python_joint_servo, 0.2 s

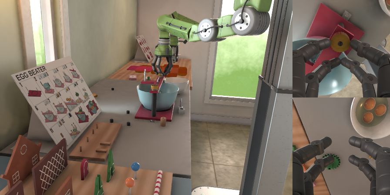R joints 37 -24 76 55 128 137 10, 393 -433 1008, 0 0 -100, 15 99 0, 27, tips 19 -23 145, 18 20 145, -18 21 146, -18 -21 146. L joints -45 4 60 35 137 123 -147, 426 -148 984, 0 0 -100, -86 -51 0, 29, tips 18 21 146, 18 -25 146, -18 -8 146, -18 7 146. Torso joints 845. Base. Camera 319 1184 1269, 14 -94 -31, -99 -15 3
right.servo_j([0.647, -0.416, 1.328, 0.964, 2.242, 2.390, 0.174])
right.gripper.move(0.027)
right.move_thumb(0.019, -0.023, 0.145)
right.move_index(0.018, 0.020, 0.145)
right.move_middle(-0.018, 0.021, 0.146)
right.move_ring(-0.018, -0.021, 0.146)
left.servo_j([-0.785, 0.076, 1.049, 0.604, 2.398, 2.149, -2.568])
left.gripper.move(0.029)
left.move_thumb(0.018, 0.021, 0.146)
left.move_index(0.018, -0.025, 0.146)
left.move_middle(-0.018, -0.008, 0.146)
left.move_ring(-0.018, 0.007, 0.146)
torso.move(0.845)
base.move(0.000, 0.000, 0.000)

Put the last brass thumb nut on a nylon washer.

right.servo_j([0.631, -0.420, 1.350, 0.950, 2.234, 2.401, 0.125])
right.gripper.move(0.025)
right.move_thumb(0.019, -0.021, 0.146)
right.move_index(0.018, 0.019, 0.146)
right.move_middle(-0.018, 0.019, 0.146)
right.move_ring(-0.018, -0.019, 0.146)
left.servo_j([-0.781, 0.068, 1.098, 0.600, 2.361, 2.209, -2.568])
left.gripper.move(0.034)
left.move_thumb(0.018, 0.024, 0.146)
left.move_index(0.018, -0.028, 0.146)
left.move_middle(-0.018, -0.012, 0.146)
left.move_ring(-0.018, 0.011, 0.146)
